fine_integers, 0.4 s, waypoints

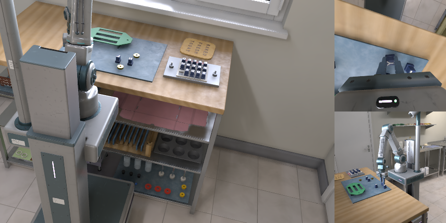R 400 141 32, 0 0 -100, -33 94 0, 20. Base. Camera -948 -418 971, 76 5 -65, 17 -98 11
39960,14058,3208,5236,-30969,41,1977,0,0,0

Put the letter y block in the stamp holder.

39968,14064,4911,5298,-30946,68,0,1,0,-1
